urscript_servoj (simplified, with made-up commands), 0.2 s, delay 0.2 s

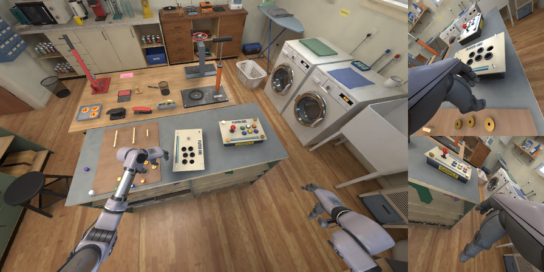R joints -30 65 126 28 -50 44, 399 -420 194, 0 0 -100, 100 0 0, 96, tips 15 -12 123, 26 105 124, 5 106 125, -16 106 122, -40 102 103. L joints 5 23 99 46 -74 -39, 485 325 91, 0 0 -100, -75 66 0, 41, tips 15 -19 124, 23 -75 125, 5 -75 125, -11 -40 66, -27 -38 59. Torso joints 775. Base. Head 11 57. Camera 228 14 855, 53 11 -84, 20 -98 0
right: servoj([-0.5173, 1.1351, 2.2060, 0.4888, -0.8757, 0.7749])
right: rq_move(0)
right: set_thumb([0.015, -0.012, 0.123])
right: set_index([0.026, 0.105, 0.124])
right: set_middle([0.005, 0.106, 0.125])
right: set_ring([-0.016, 0.106, 0.122])
right: set_little([-0.040, 0.102, 0.103])
left: servoj([0.0933, 0.3957, 1.7252, 0.8043, -1.2893, -0.6758])
left: rq_move(147)
left: set_thumb([0.015, -0.019, 0.124])
left: set_index([0.023, -0.075, 0.125])
left: set_middle([0.005, -0.075, 0.125])
left: set_ring([-0.011, -0.040, 0.066])
left: set_little([-0.027, -0.038, 0.059])
set_torso([0.775])
set_base([0.000, 0.000, 0.0000])
set_head([0.1997, 0.9993])

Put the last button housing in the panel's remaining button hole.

right: servoj([-0.5168, 1.1336, 2.2065, 0.4867, -0.8779, 0.7741])
left: servoj([-0.0567, 0.6877, 1.7227, 1.0966, -1.1155, -0.7130])
left: rq_move(148)
left: set_middle([0.005, -0.074, 0.125])
left: set_ring([-0.012, -0.041, 0.066])
left: set_little([-0.027, -0.038, 0.060])
set_head([0.1974, 0.9998])
